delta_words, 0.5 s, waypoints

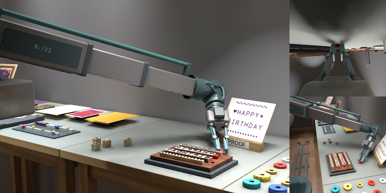R 238 361 1292, 1 64 -77, 100 0 1, 12. Base. Camera 381, 0 15 99, 100 0 0

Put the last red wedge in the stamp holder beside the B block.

R left 3 up 58 near 17 tipaway 9 ccw 5 tipleft 1 close 5 B500500500
